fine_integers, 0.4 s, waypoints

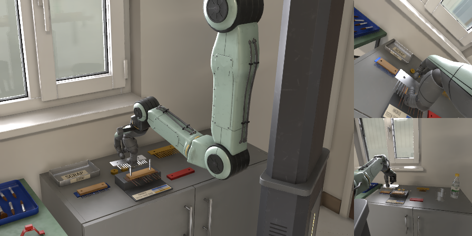R 501 -139 920, -3 0 -100, 89 -45 -3, 16, tips 23 32 129, 23 79 131, 8 54 76, -13 52 67. Base. Camera -319 1050 1653, 43 -83 -36, -88 -47 2
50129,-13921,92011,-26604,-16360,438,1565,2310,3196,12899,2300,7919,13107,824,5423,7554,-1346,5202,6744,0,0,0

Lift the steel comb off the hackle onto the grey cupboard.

52222,-6054,91676,-26581,-16628,808,63,2354,4193,12446,2561,6740,12586,826,5383,7574,-1345,5211,6747,14,0,5
